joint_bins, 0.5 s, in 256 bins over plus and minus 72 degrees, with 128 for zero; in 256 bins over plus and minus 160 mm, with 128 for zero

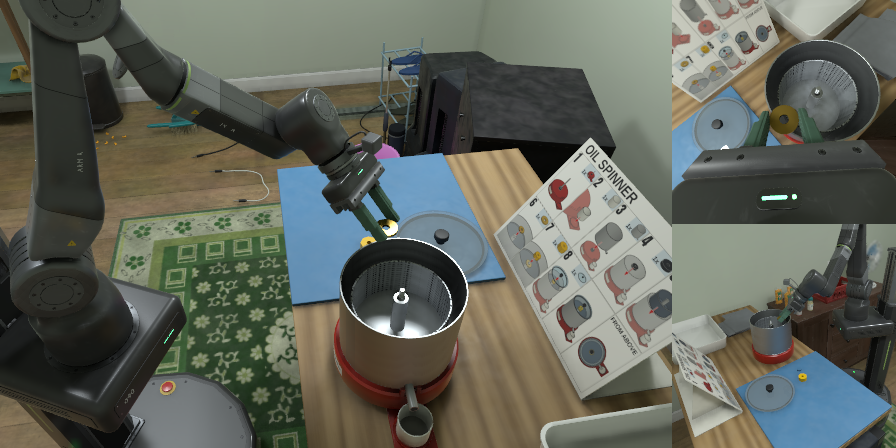R joints -45 29 103 -60 39 -79, 537 255 1086, 64 -13 -75, -20 -98 0, 41. Torso joints 505. Base. Camera 649 -356 1688, -22 68 -70, 95 31 -1

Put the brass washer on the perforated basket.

146 132 128 123 121 128 71 128 128 128 128
